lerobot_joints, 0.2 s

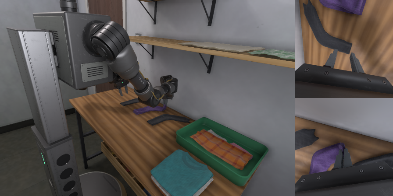R joints 36 -2 -4 64 -58 -84 41, 627 -135 55, 20 10 -97, 37 -93 -1, 4. L joints 21 17 -53 116 47 -112 -86, 447 138 107, 24 -3 -97, -97 9 -25, 40. Torso joints 849. Base. Camera -268 -745 585, 68 61 -41, 68 -73 5
{"right_j1.pos": 35.6, "right_j2.pos": -2.5, "right_j3.pos": -3.7, "right_j4.pos": 63.6, "right_j5.pos": -57.9, "right_j6.pos": -84.4, "right_j7.pos": 41.0, "right_grip.pos": 3, "left_j1.pos": 20.9, "left_j2.pos": 16.8, "left_j3.pos": -53.4, "left_j4.pos": 116.4, "left_j5.pos": 47.3, "left_j6.pos": -112.5, "left_j7.pos": -86.2, "left_grip.pos": 36, "t1.pos": 849.2, "forward.pos": 0.0, "left.pos": 0.0, "turn_left.pos": 0.0}

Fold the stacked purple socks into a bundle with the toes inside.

{"right_j1.pos": 36.0, "right_j2.pos": -4.7, "right_j3.pos": -5.7, "right_j4.pos": 65.7, "right_j5.pos": -61.0, "right_j6.pos": -90.6, "right_j7.pos": 40.2, "right_grip.pos": 0, "left_j1.pos": 20.9, "left_j2.pos": 16.8, "left_j3.pos": -53.4, "left_j4.pos": 116.5, "left_j5.pos": 47.3, "left_j6.pos": -112.5, "left_j7.pos": -86.2, "left_grip.pos": 36, "t1.pos": 849.2, "forward.pos": 0.0, "left.pos": 0.0, "turn_left.pos": 0.0}
